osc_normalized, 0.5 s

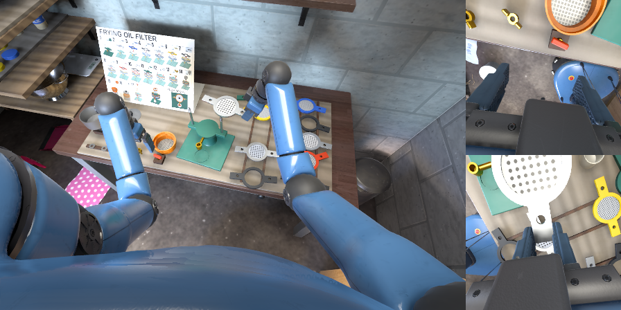R 622 60 1014, 15 32 -94, 97 -25 7, 27. L 457 446 931, 0 0 -100, 0 -100 0, 94. Base. Camera 96 13 1634, 48 10 -87, 19 -98 0

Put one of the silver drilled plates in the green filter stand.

[-0.081, 0.436, -0.030, -0.036, -0.020, 0.156, 1.00, 0.000, 0.000, 0.000, 0.000, 0.000, 0.000, -1.00, 0.000, 0.000, 0.000]
